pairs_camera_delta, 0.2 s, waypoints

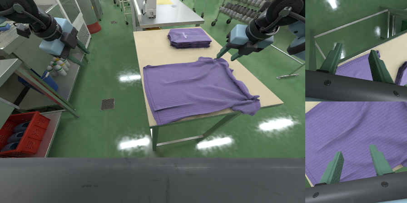R 306 -187 429, -1 15 99, 99 16 -2, 50. L -286 -182 428, 11 20 97, 26 -95 16, 50. Base. Head 0 55. Camera 1289, 0 -57 -82

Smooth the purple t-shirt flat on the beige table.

R: position x=+0 y=+0 z=+0 | L: position x=+0 y=+0 z=+0 | base forward=+1 left=-20 turn_left=+2.9
